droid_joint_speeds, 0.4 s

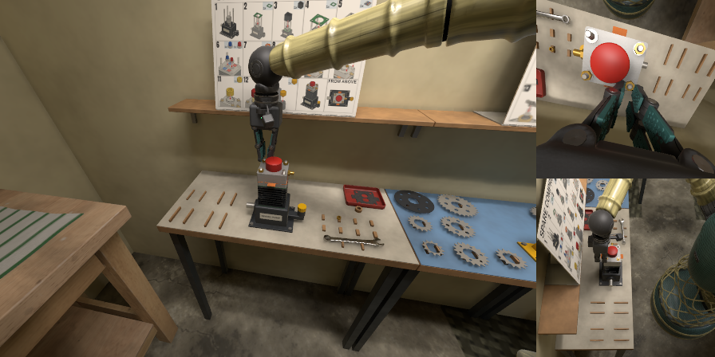R joints 140 19 54 98 -44 -73 69, 687 19 220, 0 1 -100, 21 98 1, 15. Torso joints 442. Camera 138 2 508, 82 2 -57, 2 -100 0

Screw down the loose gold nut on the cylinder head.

[-0.26, 0.09, 0.37, -0.01, -0.27, -0.20, -1.55, 0.76, 0.004]
